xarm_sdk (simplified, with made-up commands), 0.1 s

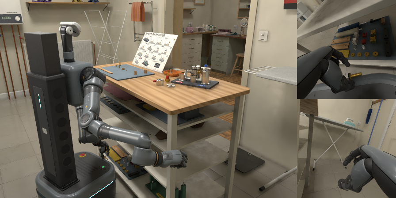R 32 -808 630, 62 -2 -78, 52 -74 43, 23, tips 17 19 123, 26 74 125, 6 44 75, -13 40 66. L 233 -36 268, -5 -8 -100, -94 -34 8, 24, tips 17 -18 124, 26 -74 125, 6 -44 75, -13 -40 67. Base. Camera -808 -1313 1288, 73 60 -34, 63 -78 -1
right.set_servo_cartesian([32.4, -807.7, 629.6, 151.2, -26.4, 48.7])
right.set_gripper_position(207)
right.move_thumb(17.1, 19.0, 123.4)
right.move_index(26.0, 74.1, 124.6)
right.move_middle(5.6, 43.8, 74.6)
right.move_ring(-13.1, 40.4, 66.3)
left.set_servo_cartesian([233.2, -36.5, 268.3, 175.7, -3.6, -69.9])
left.set_gripper_position(212)
left.move_thumb(17.1, -18.5, 123.8)
left.move_index(26.0, -74.0, 125.1)
left.move_middle(5.6, -43.8, 75.1)
left.move_ring(-13.1, -40.2, 67.0)
base.move(0.0, 0.0, 0.0)

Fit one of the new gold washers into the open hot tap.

right.set_servo_cartesian([32.4, -807.9, 629.4, 151.2, -26.4, 48.7])
right.set_gripper_position(209)
right.move_thumb(17.2, 19.3, 123.4)
right.move_index(26.1, 74.7, 125.4)
right.move_middle(5.6, 43.8, 74.5)
right.move_ring(-13.2, 40.2, 65.9)
left.set_servo_cartesian([231.0, -36.1, 265.4, 172.8, -2.9, -69.8])
left.set_gripper_position(210)
left.move_thumb(17.1, -18.2, 123.9)
left.move_index(25.9, -74.1, 125.1)
left.move_ring(-13.1, -41.0, 66.6)
base.move(0.1, 0.0, 0.0)
